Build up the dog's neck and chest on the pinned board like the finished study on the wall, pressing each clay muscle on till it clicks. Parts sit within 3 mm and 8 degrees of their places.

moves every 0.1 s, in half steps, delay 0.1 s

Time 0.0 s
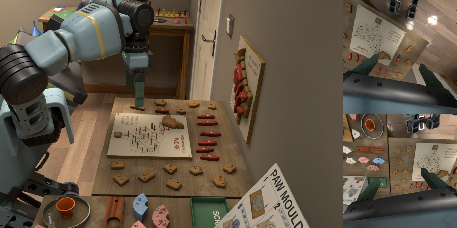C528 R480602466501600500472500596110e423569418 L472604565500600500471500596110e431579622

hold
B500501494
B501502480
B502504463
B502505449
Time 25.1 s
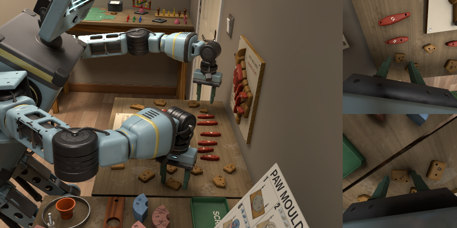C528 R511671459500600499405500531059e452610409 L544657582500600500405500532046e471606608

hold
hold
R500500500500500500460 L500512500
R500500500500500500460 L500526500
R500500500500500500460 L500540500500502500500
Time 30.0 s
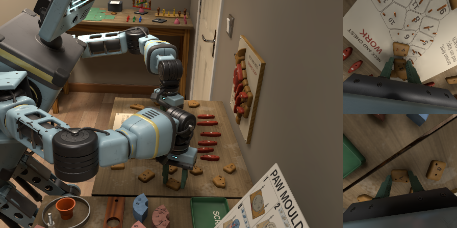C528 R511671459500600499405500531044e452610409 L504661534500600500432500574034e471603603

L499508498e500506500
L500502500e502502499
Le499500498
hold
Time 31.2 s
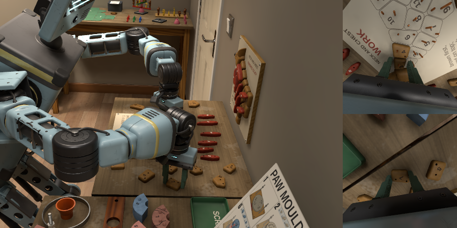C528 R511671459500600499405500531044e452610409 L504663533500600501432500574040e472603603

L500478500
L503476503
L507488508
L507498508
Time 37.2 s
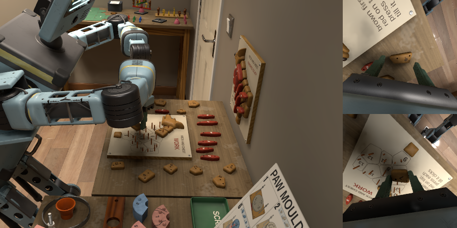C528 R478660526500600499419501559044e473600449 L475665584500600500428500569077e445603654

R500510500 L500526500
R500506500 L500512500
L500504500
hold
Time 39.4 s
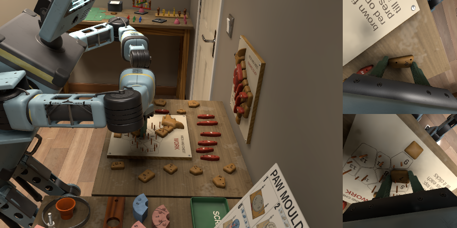C528 R478668526501600499419501559044e474604450 L475669584500600500428500569061e445606654

hold
hold
R499500498500500500510
R499500498500500500507
hold
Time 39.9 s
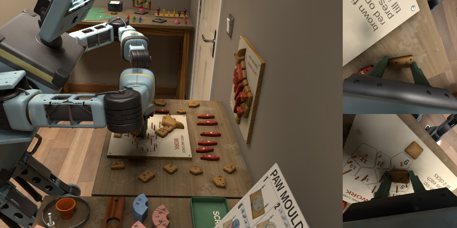C528 R478668526501600499419501559054e474604450 L475669584500600500428500569061e445606654

hold
R500488500 L500494500
R500462500 L500478500
R501446491 L503458497500502500500
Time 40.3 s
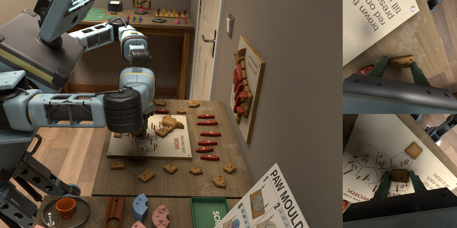C528 R478666526501600499419501559051e474603449 L475668584500600500428500569061e445606654

R504450468 L506440487500506500500
R509466438501498502500 L509440468500508500500
R517486403501496502500e468498410 L519456436500510500500
R518502380e455506395 L529478406500514500500
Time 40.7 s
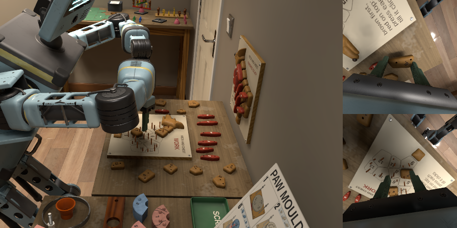C528 R479657516501600500419501558051e471599442 L476657579500600500431500573061e447601652

R520508373500498500500e446512393 L536494391500516500500e568482401
R520508373498496501500e439518397 L536502386500516500500
R520504373e431514403 L535502384499514498500
R518506380500496500500 L535504384497514499500
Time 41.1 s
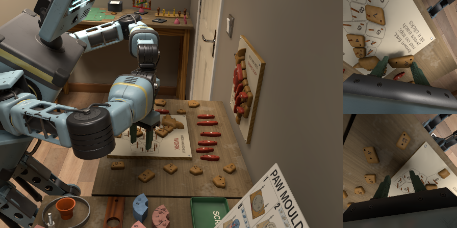C528 R484658488500600499417500556051e459602418 L484655555500600501440499580061e461597631

R518506396 L535504384497516499500
R515504419 L534504391499514498500
R508504445 L530504408499512498500
R505502470 L525502429500510500500
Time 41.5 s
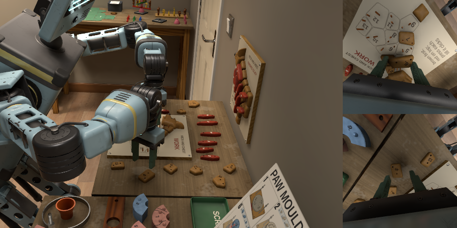C528 R487659467500600500416500555051e446605403 L491656530500600501449500586061e470598607

R504500488 L516502455500506500500
L509502475
L504506490
L501508497499500498500e498494501
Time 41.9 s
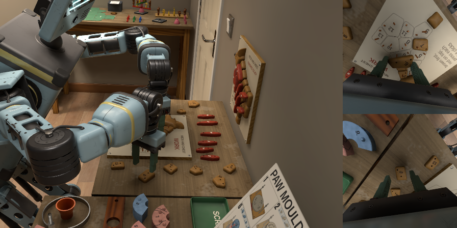C528 R488659464500600500416500555051e443606401 L494656521500600501453499588061e472600595

R499500503500498500500 L501506502e499494503
L501502502
R500498500
hold
hold
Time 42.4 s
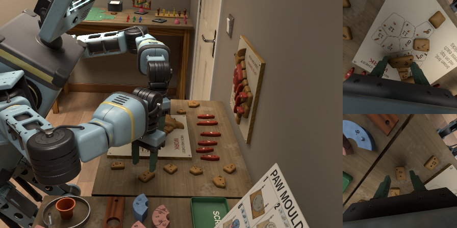C528 R487659464500600499416500554051e443606401 L495657521501600500453500588061e471600594

R500512500 L500504500500502500500
R500526500e501500502 L498508501
R500538500e502506499 L498510501
R500542500 L500510500
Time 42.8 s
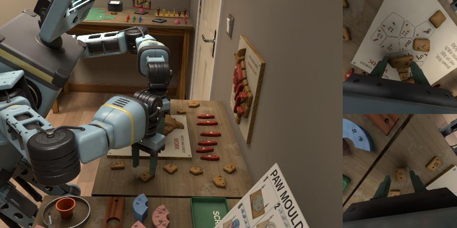C528 R488663464500600499416500554051e443607401 L494659521501600500454500589061e472600595

R499538498 L500512500
R499526498 L499512498
R500512500
hold
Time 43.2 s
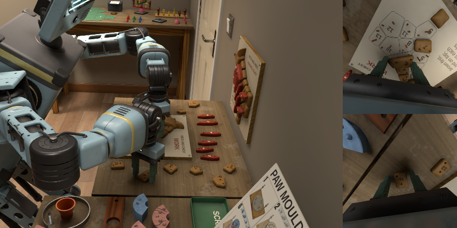C528 R487670464500600499416500554051e443610401 L494661521501600500453500588061e472601595

hold
R500500500500500500460 L500510500
R500500500500500500460 L500520500
R500500500500500500460 L500524500
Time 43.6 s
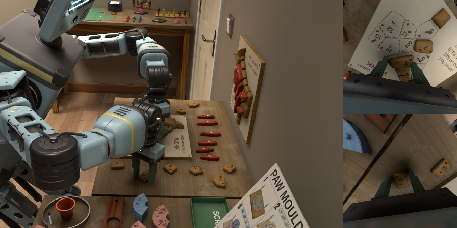C528 R487670464500600500416500554040e443610401 L494663521501600500453500588061e472602594

R500500500500500500465 L500524500
L500524500
L500524500
L500536500
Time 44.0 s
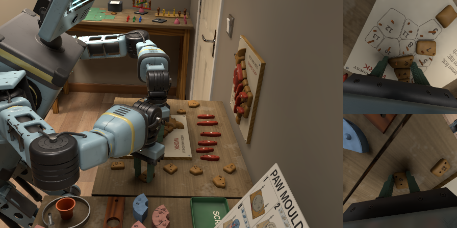C528 R487670464500600500416500554034e443610401 L494666521501600500453500588061e472604594

L498544501
L498544501
L498536501
L500516500
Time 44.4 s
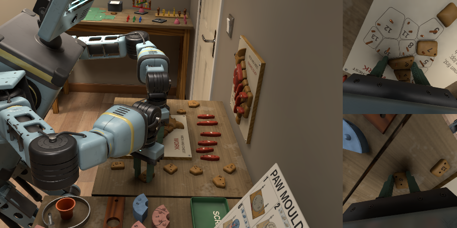C528 R487670464500600499416500554034e443610401 L494667521501600501454500589062e472605594

L500496500
L500492500
hold
hold
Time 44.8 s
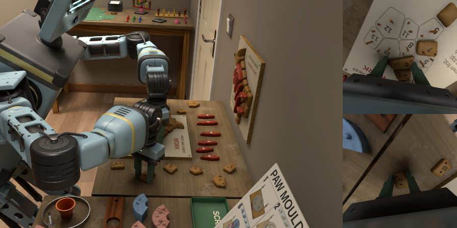C528 R488670464500600500416500554034e443610401 L494667521501600500454500589062e472605594

L498500501500500500500
hold
hold
hold
L500500500
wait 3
L500500500500500500510
L500500500500500500507
R500496500 L500498500
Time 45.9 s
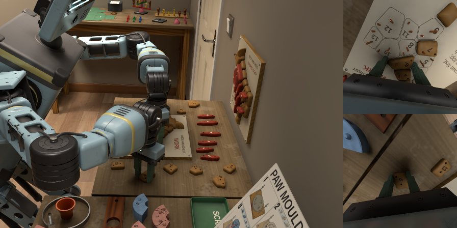C528 R487670464500600500416500554034e443610401 L494667521501600500455500589072e472605594

R500480500 L500484500500498500500
R501464502499504498500 L501472502
R500452506500518500500 L501464502
R498448516500532500500 L502462506
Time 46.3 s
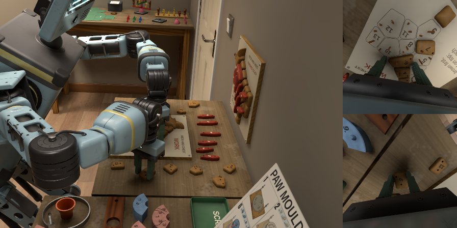C528 R488666464500600499417501555034e443608401 L494664521501600501454500589069e472604595

R496454538500546500500 L513464527501502502500
R496464560501554502500e536472535 L526468554501504502500
R495480573501556502500 L541484585498508501500
R493496578500556500500 L551500609498510501500e489502584
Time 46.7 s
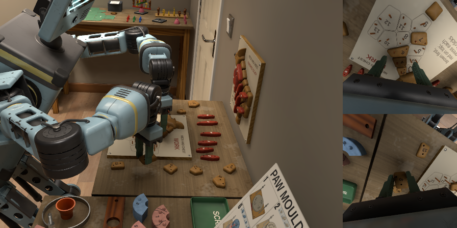C528 R487656472500600500439500579034e448603406 L497656527500600501455499589069e471601599

R494504580500558500500 L555508620500508500500e483504587
R494502580500558500500 L556506618502508499500e481506577
R494502580500558500500 L556508618502510499500e481514570
R495500579500558500500 L555506616500510500500e480510562
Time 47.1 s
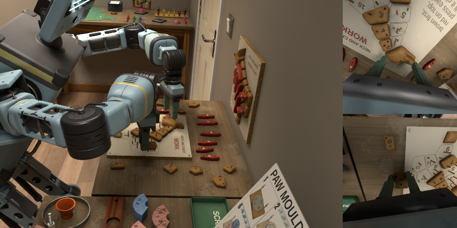C528 R485656490500600499478501598034e458600418 L509656552500600500461500592069e468602618

R494502580501558502500 L546506604500508500500
R494502580502558499500 L538504584502506499500
R494502580502556499500 L527504556502504499500
R494502580500556500500 L515502533
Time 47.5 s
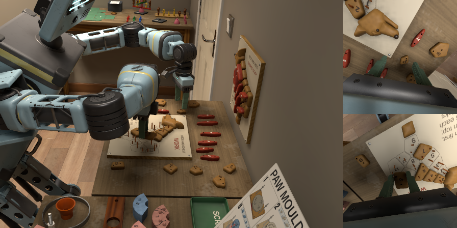C528 R484656508500600499522500598034e467597433 L519657575500600500467500595069e464604629

R494502580500558500500e522484575 L508500514500502500500
R494502576500556500500e517484573
R497500566500548500500e511486565
R496502553500538500500e508494553
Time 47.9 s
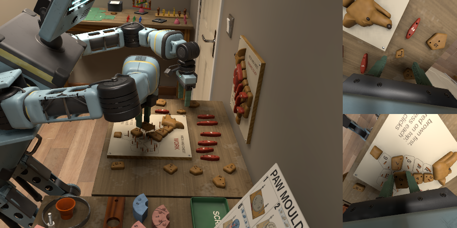C528 R483657525500600499560500580034e472594449 L521658579500600500469500595069e464605630

R498500538502526499500
R498500522502516499500
R499504509
R499508503
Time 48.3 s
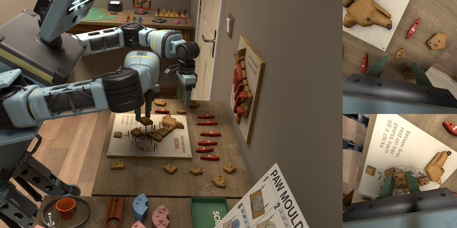C528 R482657534501600500576500565034e473593458 L521658579500600500469500595069e464605630

R500508500
R500506500
hold
hold
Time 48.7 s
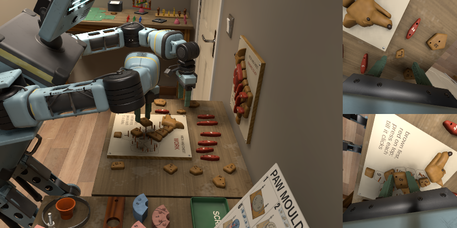C528 R482658535501600500576500564034e473594458 L521658579500600500469500595069e464605630

hold
R500502500499504498500 L500512500500500500474
R503506501499506498500 L500526500
R503510501 L498538501
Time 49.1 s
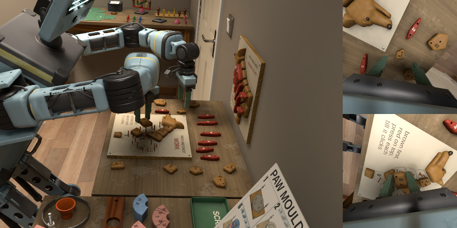C528 R482659535501600500578499563034e473594458 L521659579500600500469500595060e464605630

R500514500 L500544500
R500516500 L500538500
R500516500 L500526500e500504500
R500516500 L500512500e500500500
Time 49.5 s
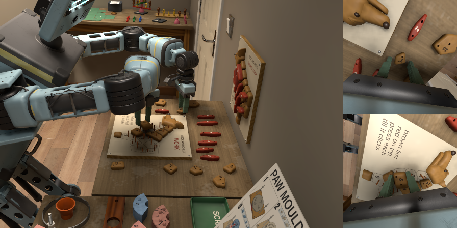C528 R482662535501600500578499563034e474596459 L521668579500600500469500595043e464610630

R500516500 L500502500
R500510500
R500502500
hold
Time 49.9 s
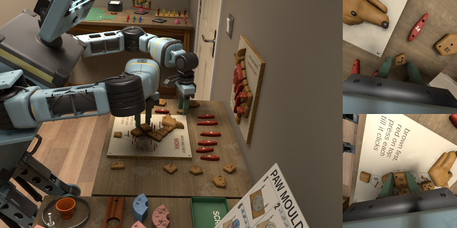C528 R482664535501600499578499563034e474597459 L521669579500600500469500595043e464610631

hold
R500500500500500500510 L500500500500500500460
R500500500500500500506 L500500500500500500460
L500500500500500500464
hold
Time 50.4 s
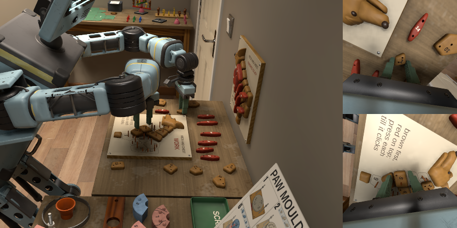C528 R482665535501600500578499563040e474597459 L521669579500600500469500595029e464610631

R500492500
R500480500
R504478494
R508488484
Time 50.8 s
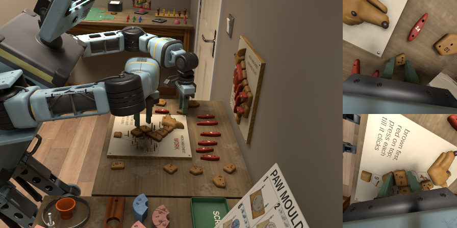C528 R482662535501600500578499563040e474596459 L521669579500600500469500595028e464610631

R508498484
R505500491
R501500497
hold
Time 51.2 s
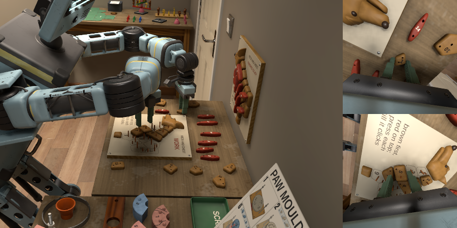C528 R484661532501600500578499563040e473596456 L521669579500600500469500595028e464610631

hold
R500500500500500500478
hold
hold
hold
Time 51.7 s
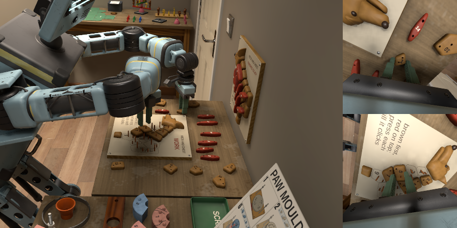C528 R484661532501600500578499563018e473596456 L521669579500600500469500595028e464610631

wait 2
R500506500
R500518500
R500526500e503510501
R500528500e502508499
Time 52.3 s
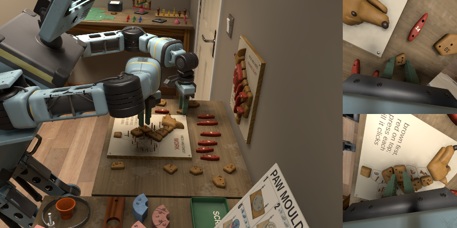C528 R484663532501600500578499563018e474597456 L521669579500600500469500595028e464610631

R500526500e502508499
R500534500
R500542500
R500542500
